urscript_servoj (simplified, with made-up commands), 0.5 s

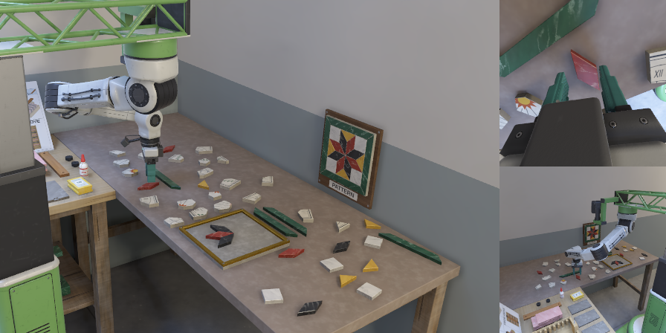R joints -111 78 113 103 -72 -71 30, 537 333 46, -1 0 -100, -46 -89 1, 47. Torso joints 501. Base. Camera -487 -1238 897, 64 66 -40, 73 -68 5
servoj([-1.9440, 1.3611, 1.9788, 1.7982, -1.2605, -1.2389, 0.5300])
rq_move(127)
set_torso([0.501])
set_base([0.000, 0.000, 0.0000])

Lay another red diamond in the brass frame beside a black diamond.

servoj([-1.9460, 1.3250, 2.0079, 1.7861, -1.2113, -1.2137, 0.5111])
set_base([0.000, 0.000, -0.0001])
